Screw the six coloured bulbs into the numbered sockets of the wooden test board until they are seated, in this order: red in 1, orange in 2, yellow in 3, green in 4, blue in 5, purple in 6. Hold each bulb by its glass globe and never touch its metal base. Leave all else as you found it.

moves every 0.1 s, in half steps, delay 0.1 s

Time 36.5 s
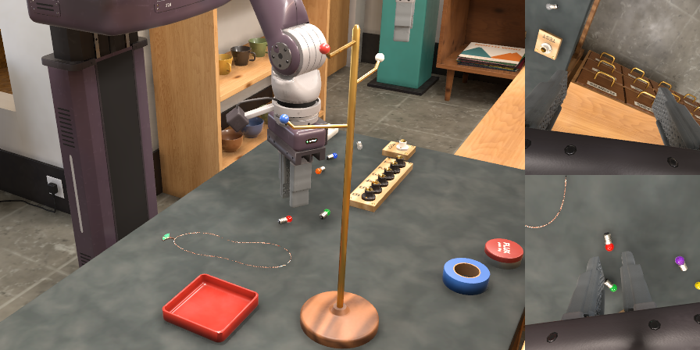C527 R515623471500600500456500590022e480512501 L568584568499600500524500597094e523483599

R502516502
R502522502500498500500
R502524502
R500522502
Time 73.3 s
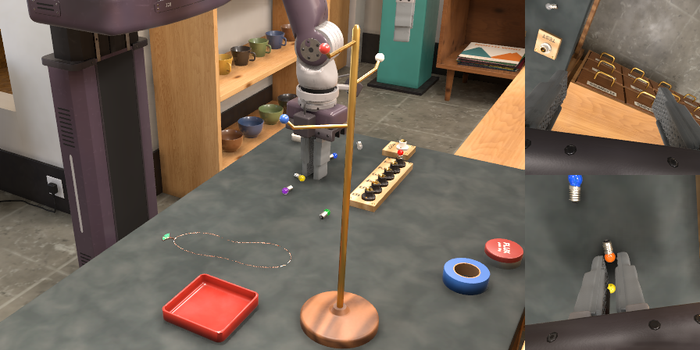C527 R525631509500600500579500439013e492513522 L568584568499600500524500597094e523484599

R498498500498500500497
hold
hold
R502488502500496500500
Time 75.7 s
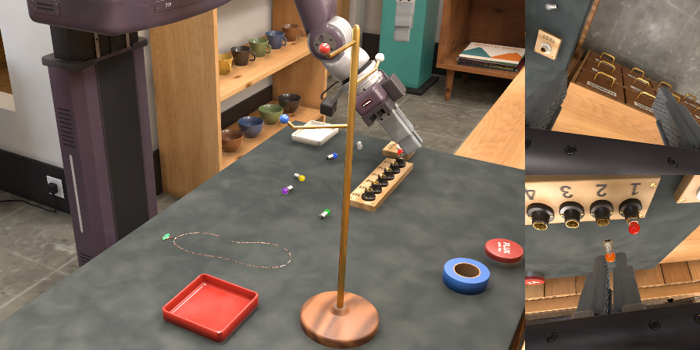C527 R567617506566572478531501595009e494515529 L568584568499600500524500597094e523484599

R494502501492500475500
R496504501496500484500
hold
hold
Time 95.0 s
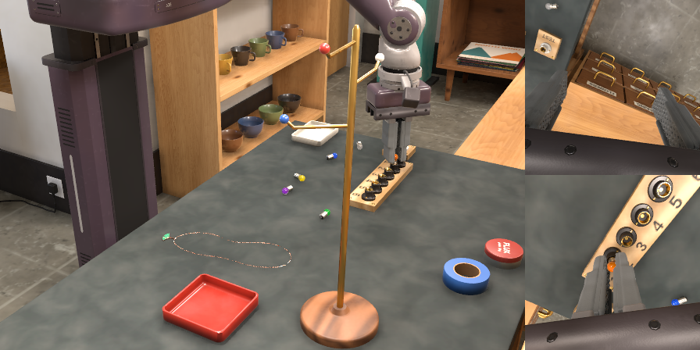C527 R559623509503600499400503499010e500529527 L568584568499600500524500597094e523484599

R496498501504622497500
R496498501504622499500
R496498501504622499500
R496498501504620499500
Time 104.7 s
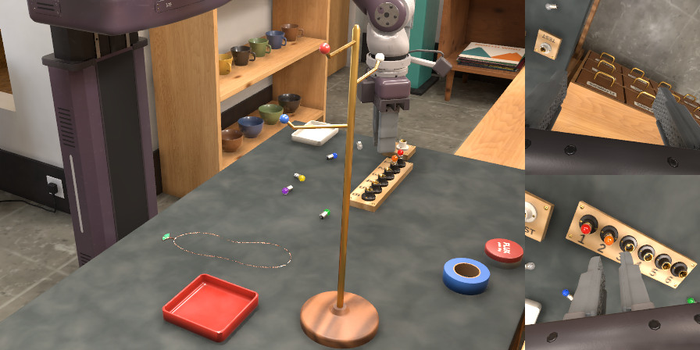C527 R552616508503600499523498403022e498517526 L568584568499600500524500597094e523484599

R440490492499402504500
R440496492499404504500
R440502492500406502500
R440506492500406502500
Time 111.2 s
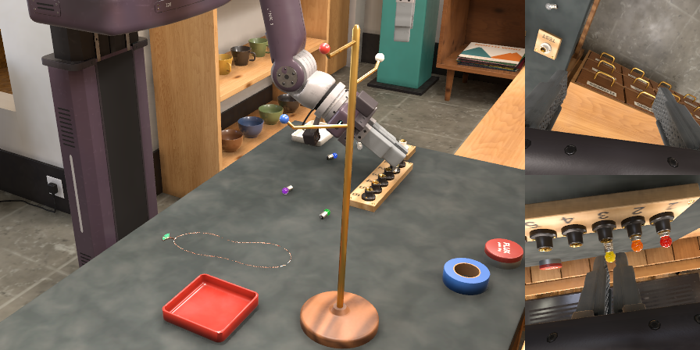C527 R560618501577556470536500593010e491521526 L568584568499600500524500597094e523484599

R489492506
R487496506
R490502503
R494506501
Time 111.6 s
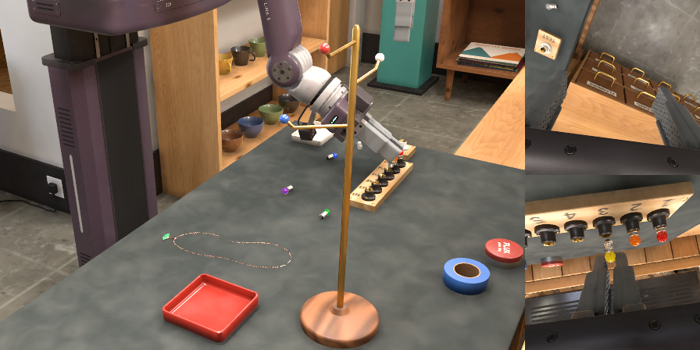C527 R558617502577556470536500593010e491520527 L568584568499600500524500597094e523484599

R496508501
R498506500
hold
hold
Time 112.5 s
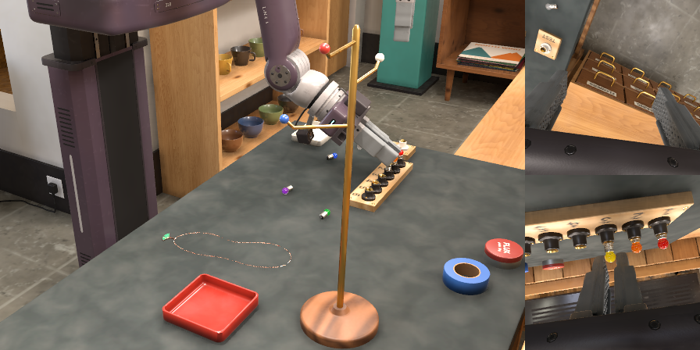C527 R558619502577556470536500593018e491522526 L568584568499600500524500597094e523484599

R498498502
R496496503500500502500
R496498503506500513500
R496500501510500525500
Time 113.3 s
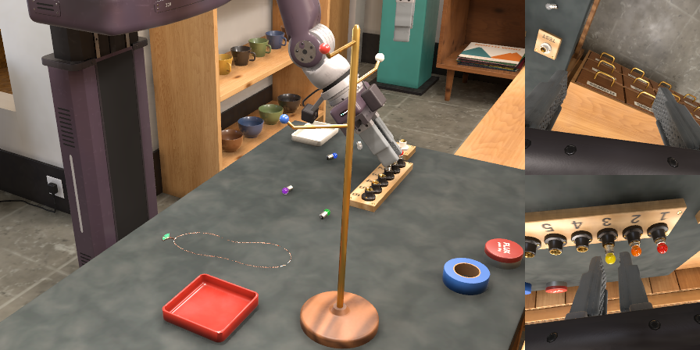C527 R557620502557580479536500593018e492514526 L568584568499600500524500597094e523484599

R494502503520500556500e525506490
R494504503520500554500
R494504503522500553500
R494502503519492550497
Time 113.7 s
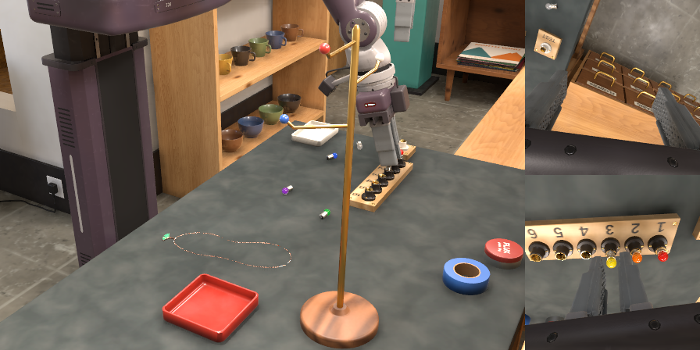C527 R556621502521598492536500593018e496515525 L568584568500600500524500597094e523484599

R494500503509452533500
R494500503500414512500
R496502501498410502500
R496502503498428500500
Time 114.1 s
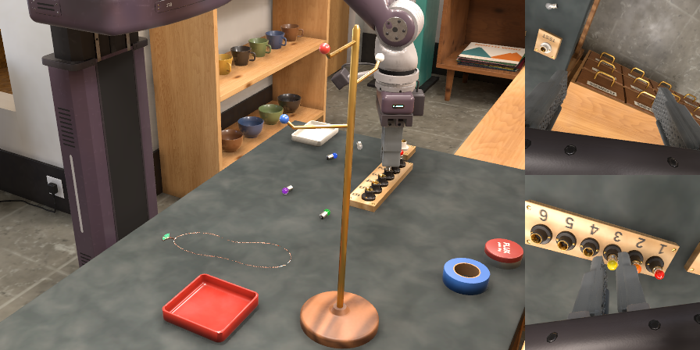C527 R556621503502600499496501600015e499527524 L568584568499600500524500597094e523484599

R498502500498460500500
R500500500500486498500
R498498500
hold
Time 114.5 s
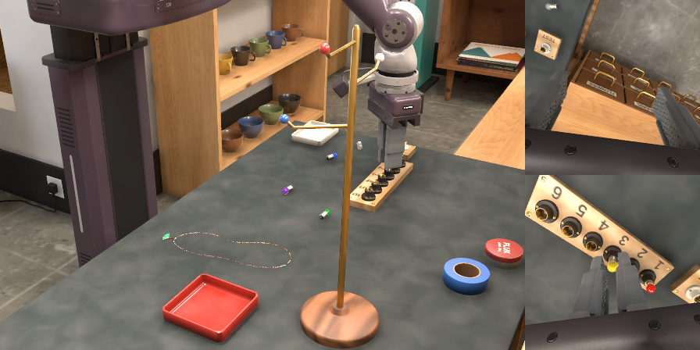C527 R556622503502600499470501595015e499528524 L568584568499600500524500597094e523484599

hold
hold
R498498502500500500497
R498498502500500500496
R498498500500500500497
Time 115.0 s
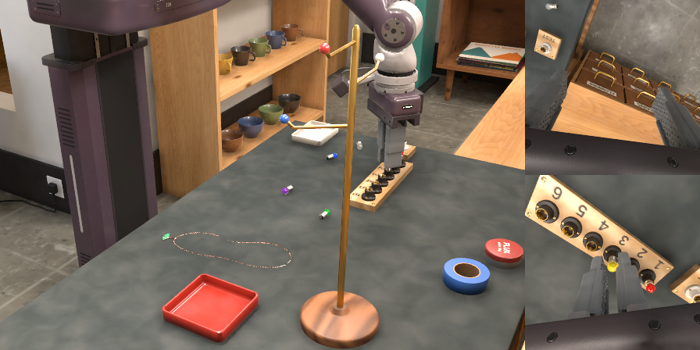C527 R556622503502600499470501595011e499527524 L568584568499600500524500597094e523484599

hold
R498498500500528500500
R498498500500574500500
R498498500502608500500
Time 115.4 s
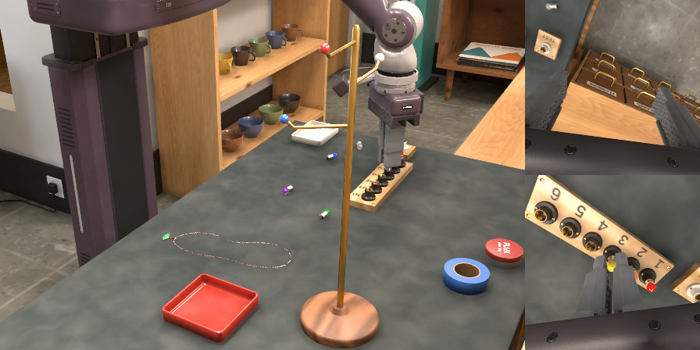C527 R556622503502600499478501597010e499528524 L568584568499600500524500597094e523484599

R496498503502620498496
R496498503502622498508
R498498502502622500500
R498498502504620499500
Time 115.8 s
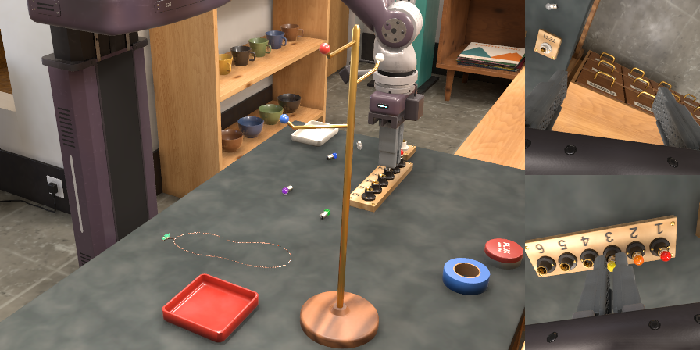C527 R556622503502600499558500582009e499527524 L568584568499600500524500597094e523484599

R498498502504620497500
R498498502502620498500
R498498502502624498500
R498498502502622498500
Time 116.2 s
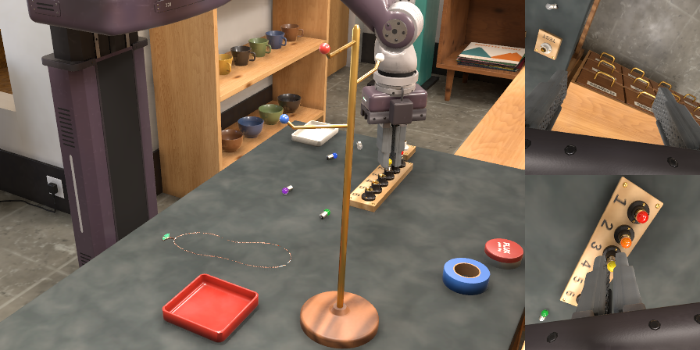C527 R555622502501600499600499507010e499528524 L568584568499600500524500597094e523484599

R501498504502620498500
R501498504502620498500
R500498502502620498500
R500498502502622498500
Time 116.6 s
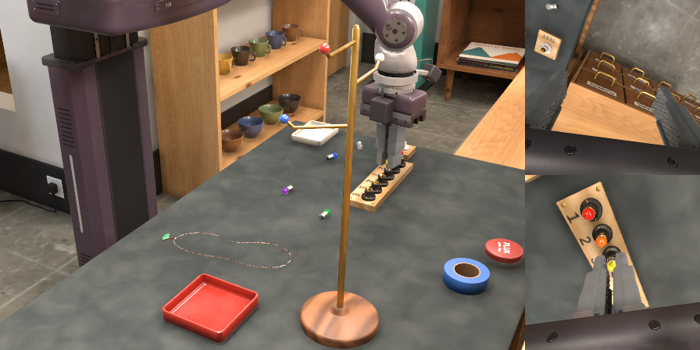C527 R555622503501600499568499427010e499528524 L568584568499600500524500597094e523484599

R500498502502622498500
R500498502502596498510
R500498502500548498505
hold
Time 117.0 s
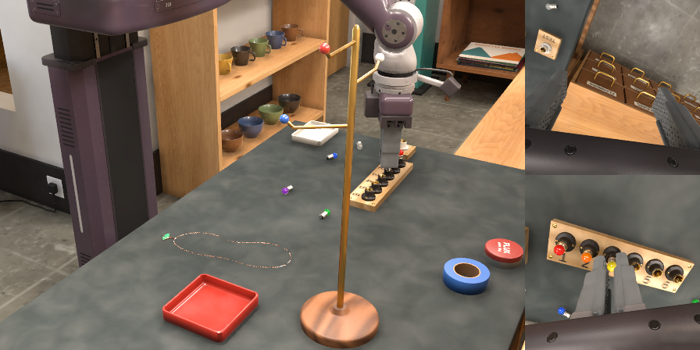C527 R555622503502600500488500401020e499528524 L568584568499600500524500597094e523484599

hold
R498496500500472500500
R498492500500426500500
R498492500498390500500
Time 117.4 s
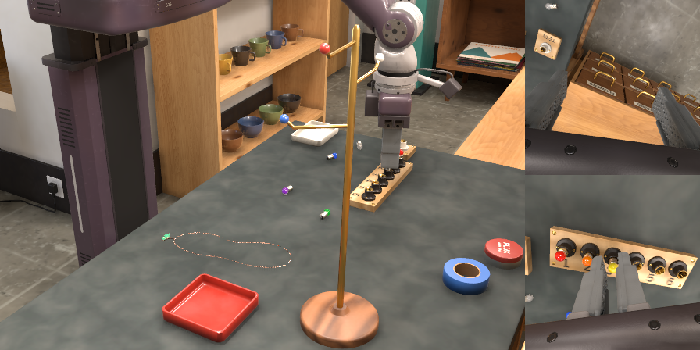C527 R556622503502600499493499400015e499528524 L568584568499600500524500597094e523484599

R496492501498378500500
R496494503498380500500
R498496500498380500500
R498498500498378502500
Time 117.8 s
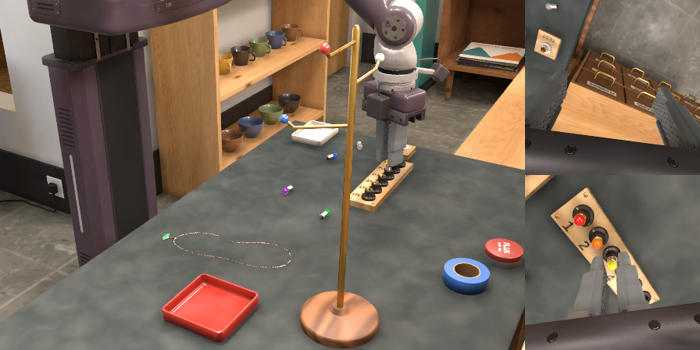C527 R555621503502600499570498428015e499527524 L568584568499600500524500597094e523484599

R498498500498376502500
R498498502498378500500
R498498502498378500500
R496498501498380500500
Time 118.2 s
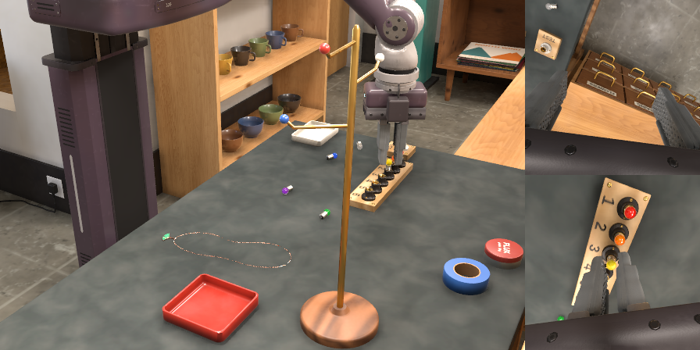C527 R556621503502600499598498521015e499527524 L568584568499600500524500597094e523484599

R496498501498378500500
R498498500498378502500
R498498502498378502500
R498498502498378500500
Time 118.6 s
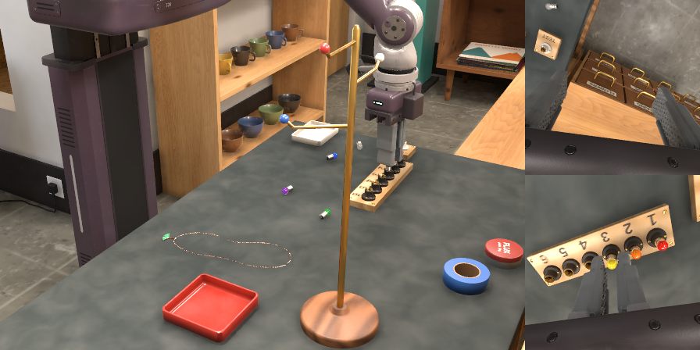C527 R556621503502600499554499584015e499527524 L568584568499600500524500597094e523484599

R496496501498378500500
R496498501496380501500
R498498500498378500500
R498498500498378500500
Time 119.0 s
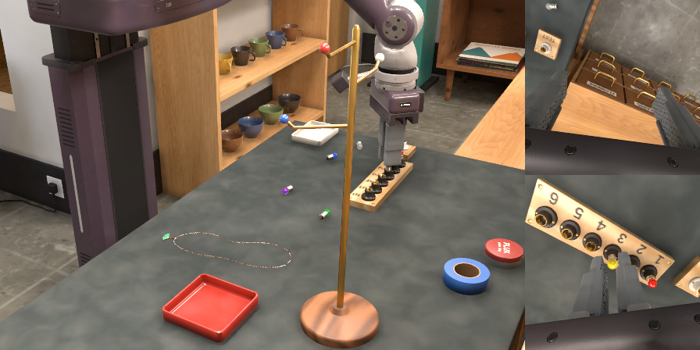C527 R556621503502600499458502591015e498527524 L568584568499600500524500597094e523484599

R498498500498378500500
R498498502496380501500
R498498502496380501500
R498498500498378500500
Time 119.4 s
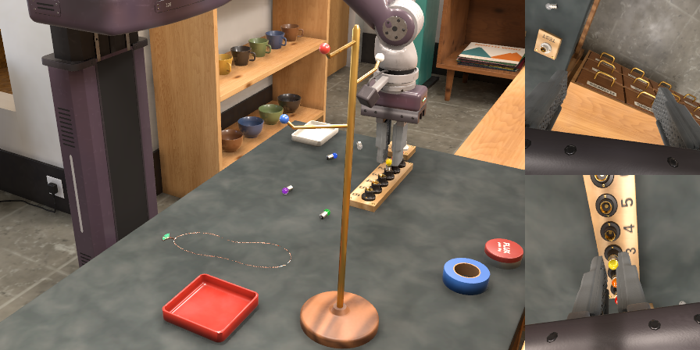C527 R556621503502600499406502534015e498527524 L568584568499600500524500597094e523484599

R498500500498378500500
R498502500498378500500
R496504501498378500500
R496504501498406500500
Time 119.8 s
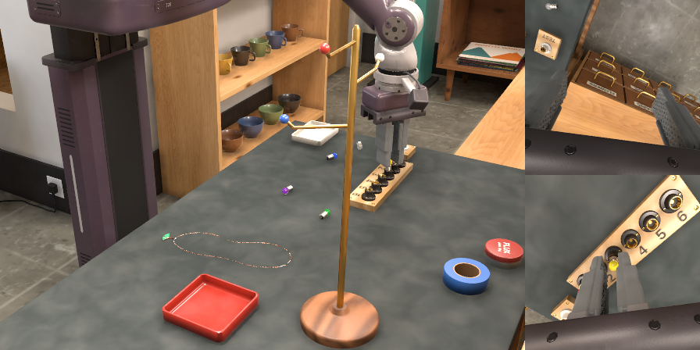C527 R556621503502600499421501439015e498528524 L568584568499600500524500597094e523484599

R498500500498452500500
hold
R498498502
hold
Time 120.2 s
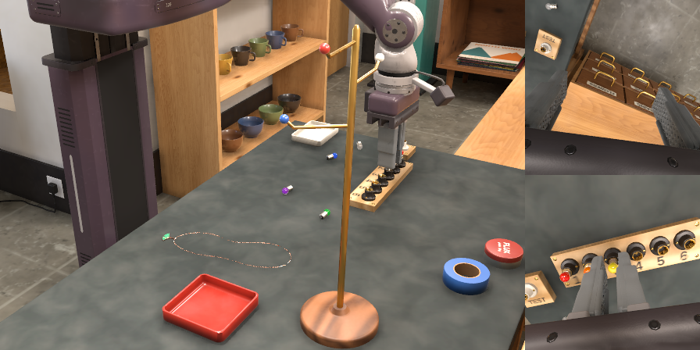C527 R556622503502600499445500417015e499529524 L568584568499600500524500597094e523484599

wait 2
R496498501
R494498501502500500497
hold
R496496501500500500497
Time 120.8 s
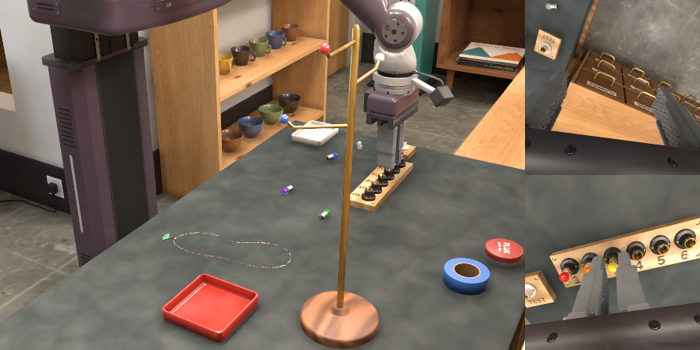C527 R555622503502600500444501417012e498528524 L568584568499600500524500597094e523484599

hold
R496498501500508500500
R496498501500550500500
R496498501500596500500
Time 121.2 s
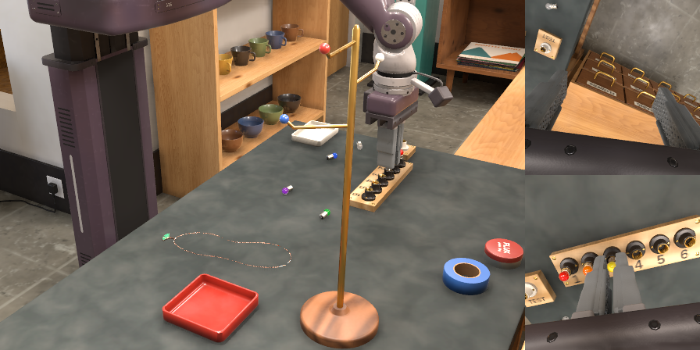C527 R555622503502600500439501421010e498528524 L568584568499600500524500597094e523484599

R496498501502618500500
R496498501502620500500e504502497 Le502504500
R496498501502622500500
R496498501502622500500
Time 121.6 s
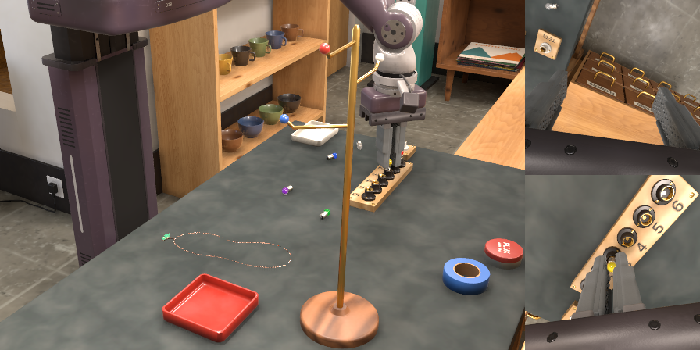C527 R555622503502600500402502482010e499528524 L568584568499600500524500597094e523484599

R496498501502622500500
R496498501502622500500
R496498501502620500500
R494498501502620500500
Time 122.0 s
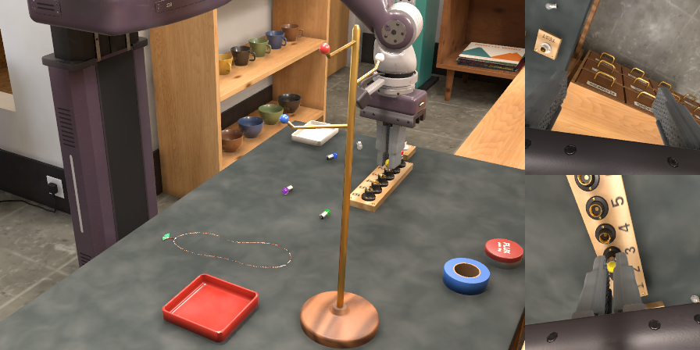C527 R555622503502600500425502566010e499528524 L568584568499600500524500597094e523484599

R494498501502622500500
R494498501502622500500
R494498501502622500500
R494498501502622500500
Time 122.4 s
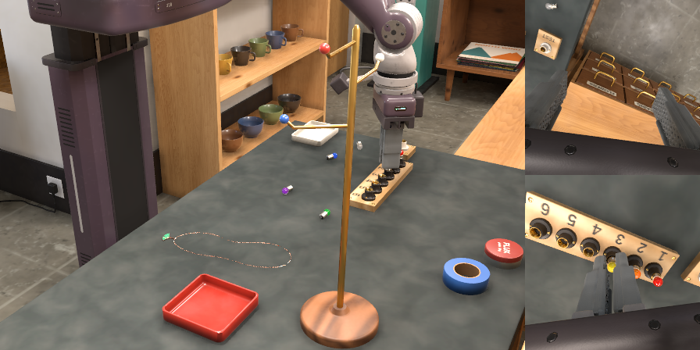C527 R555622503502600499516500599010e499528524 L568584568499600500524500597094e523484599

R494498503502620500500
R494498503502622500500
R494498503502622500500
R494496503502620500500
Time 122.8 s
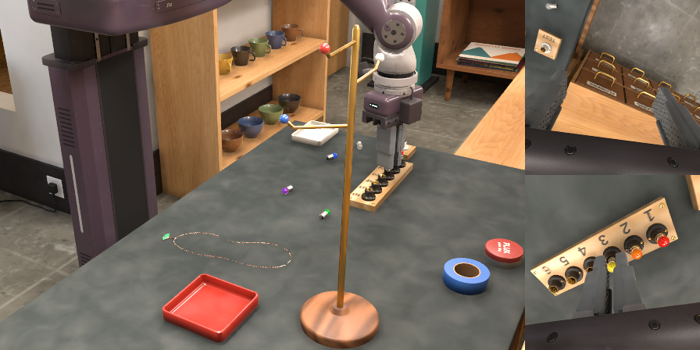C527 R555622503502600499581499559010e499528524 L568584568499600500524500597094e523484599

R494496503504622499500
R496496503504622499500
R496496503502620500500
R496496503500622500500
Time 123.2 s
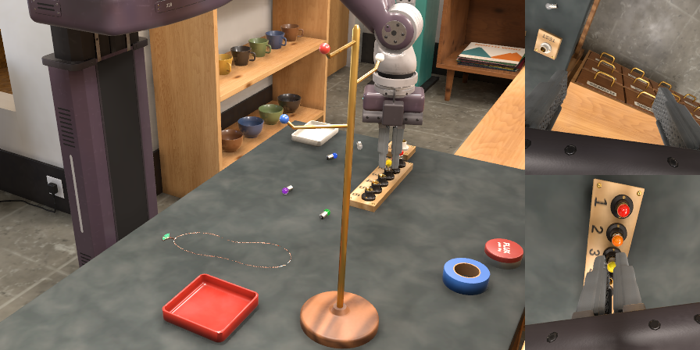C527 R555622503501600500596498474010e499528523 L568584568499600500524500597094e523484599

R496496503502622498500
R496496503502620498500
R496496503502622500500
R496496503502614500505
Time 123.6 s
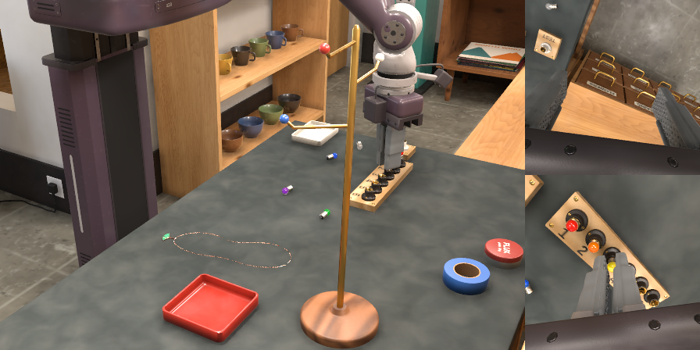C527 R555623503502600500529499404010e499528524 L568584568499600500524500597094e523484599

R496496503500572500500
R498496500500520500500
R498494500500454500500
R498492500498404500500
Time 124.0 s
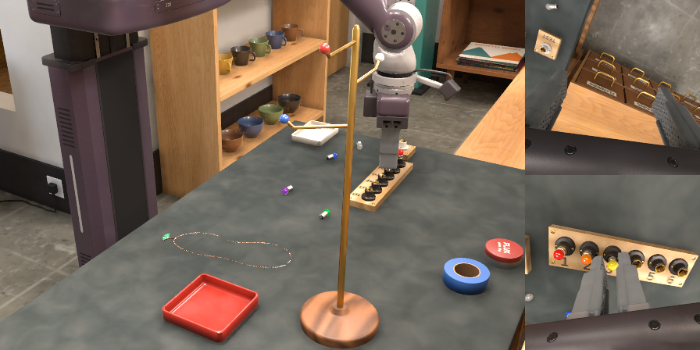C527 R555622503501600500488500401015e499528524 L568584568499600500524500597094e523484599

R498490500498382500500
R498492502498378500500
R498494502498378500500
R496496501498378500500
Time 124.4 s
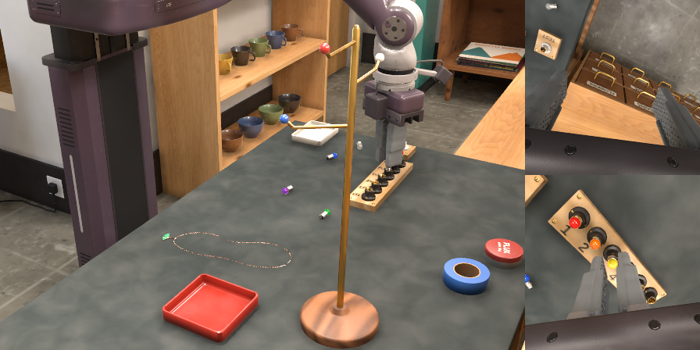C527 R555621503502600499570498428015e499527524 L568584568499600500524500597094e523485599

R496498501500378502500
R498498500500378502500
R498498500498380500500
R498498500498380500500
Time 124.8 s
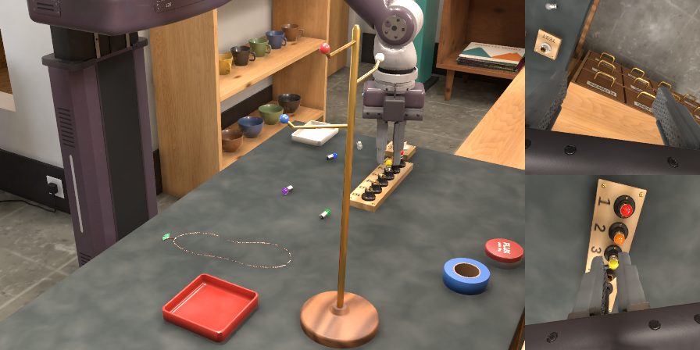C527 R555621503501600500600499499015e498527524 L568584568499600500524500597094e523485599

R496498503498378500500
R496498503498378500500
R498498500498380502500
R498498500498378502500
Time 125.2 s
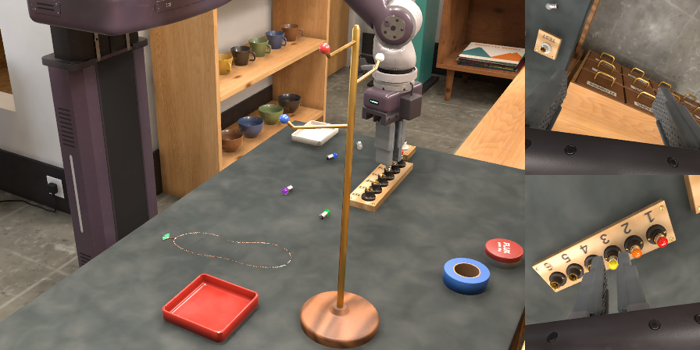C527 R555621503502600499563499577015e498526524 L568584568499600500524500597094e523484599

R498498500498378500500
R498496500498378500500
R496498503498378500500
R496498503498378500500
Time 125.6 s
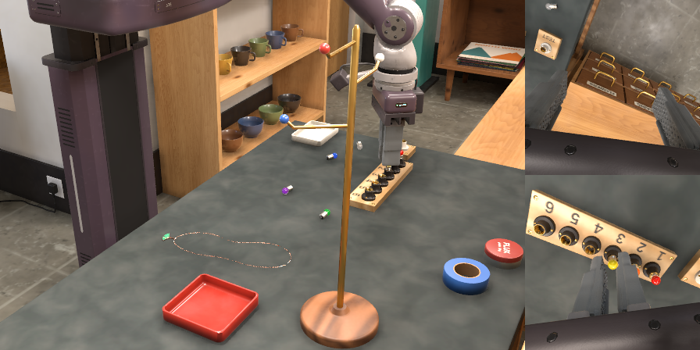C527 R555621503502600499468501595015e498527524 L568584568499600500524500597094e523485599

R498498500498378500500
R498498500498380502500
R498498500498380502500
R498498500498378500500
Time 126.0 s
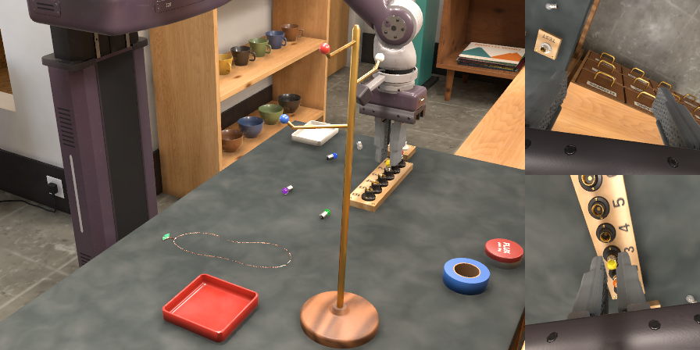C527 R555621503501600499411501545015e498527524 L568584568499600500524500597094e523485599

R498500500498378500500
R498502502498378500500
R498504502500378500500
R498506500500386500500
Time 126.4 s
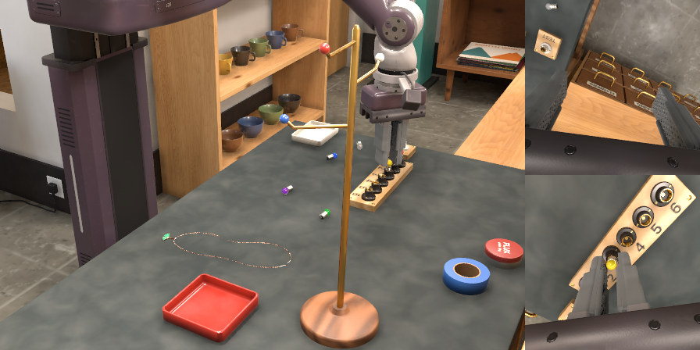C527 R555621503501600499409501458015e498528524 L568584568499600500524500597094e523485599

R498504500500428500500e504502497 Le502504500
R496500501500474500500
hold
hold
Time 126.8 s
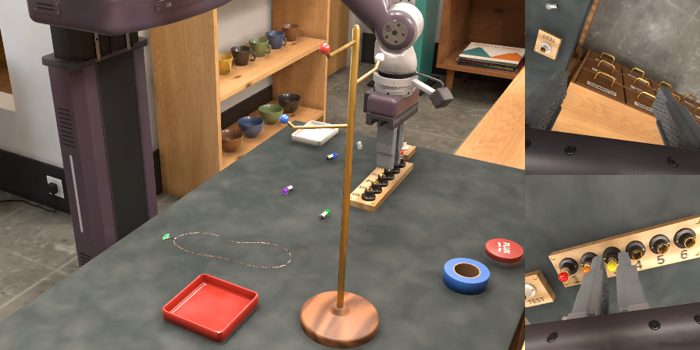C527 R555622503501600500444500417015e499528523 L568584568499600500524500597094e523485599

hold
R498498502500500498497
R498498502500500498496
R498498500500500500497
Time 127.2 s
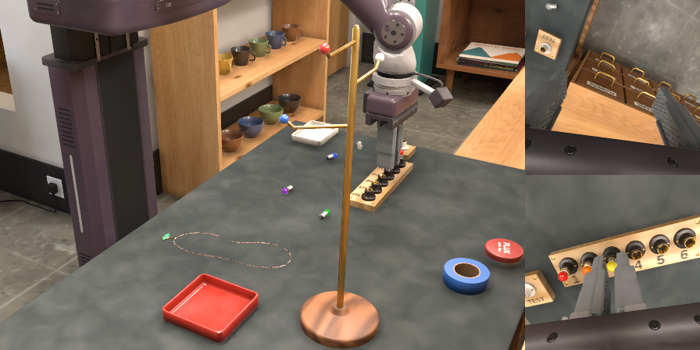C527 R555622503502600500444501417011e499528523 L568584568499600500524500597094e523485599

hold
R498498500500526500500
R498498500500574500500
R498498500500610500500
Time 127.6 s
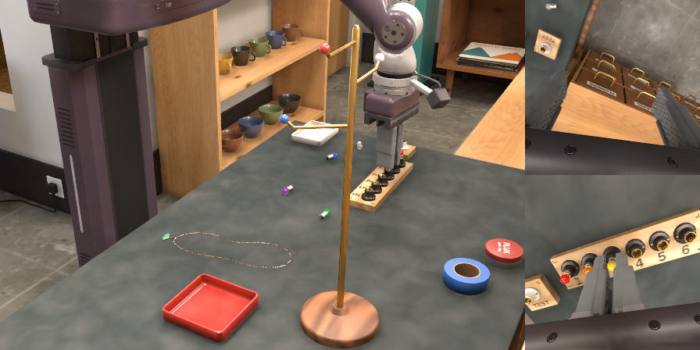C527 R555622503501600500433501426010e499528523 L568584568499600500524500597094e523485599

R498498500500620500500
R498498498500622498500
R496498499502622498500
R496498499502622500500
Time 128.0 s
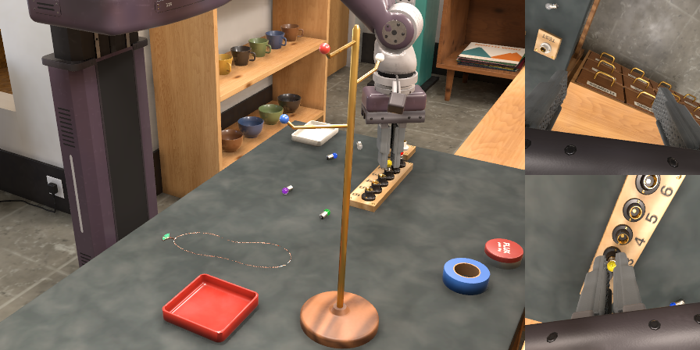C527 R555622503502600500401502516010e499528523 L568584568499600500524500597094e523485599

R496498499502622500500
R496498499500622500500
R494498501500622500500
R494498501502622500500
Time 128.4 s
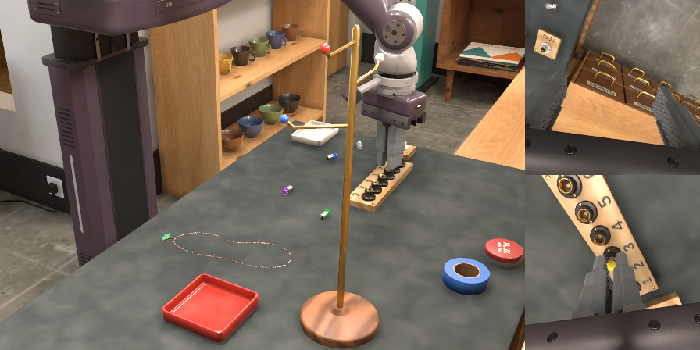C527 R556623503502600499451502587010e499528524 L568584568499600500524500597094e523485599

R494498501502620500500
R494498501502622500500
R494498501502622500500
R494498501502622500500
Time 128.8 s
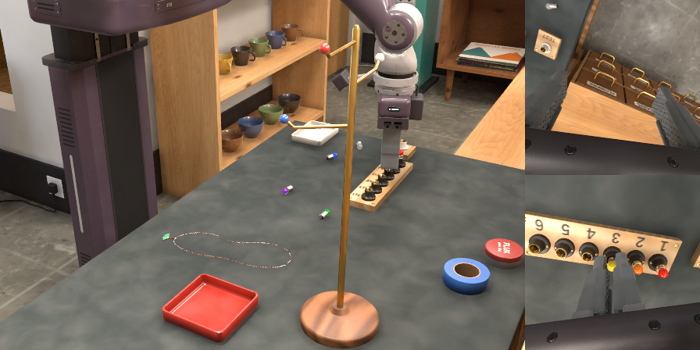C527 R556623503502600499526500596010e499528524 L568584568499600500524500597094e523485599

R494498503502622500500
R494498503502622500500
R494498503502622500500
R494498503502620500500
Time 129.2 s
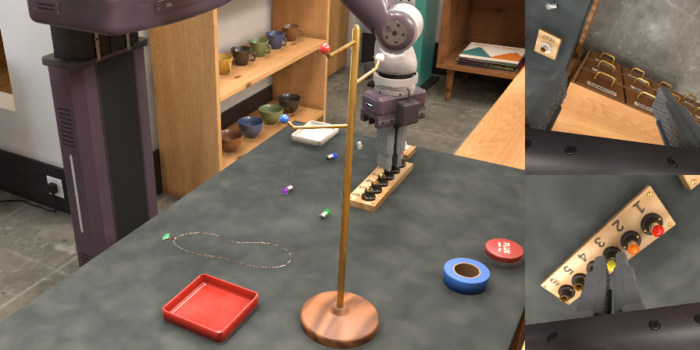C527 R555623502502600499592499539010e499528524 L568584568499600500524500597094e523485599

R494498503502622500500
R496498503502622498500
R496498503502622498500
R496498503502622498500
